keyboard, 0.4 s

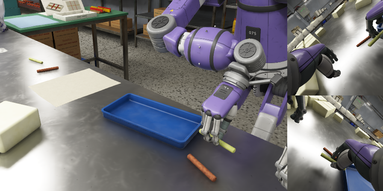R 187 402 547, -4 100 -3, -78 -5 -62, 9, tips 15 34 125, 24 58 126, 6 58 125, -10 42 57. L 296 372 380, -1 100 -1, 91 1 41, 33, tips 15 -23 124, 24 -71 125, 6 -71 125, -10 -40 66. Base. Camera 466, 0 46 89, 100 0 0

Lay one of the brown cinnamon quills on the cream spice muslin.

R> a43 r19 w64 q6 x9 ring 0 1 -1 L> a53 f6 w42 q3
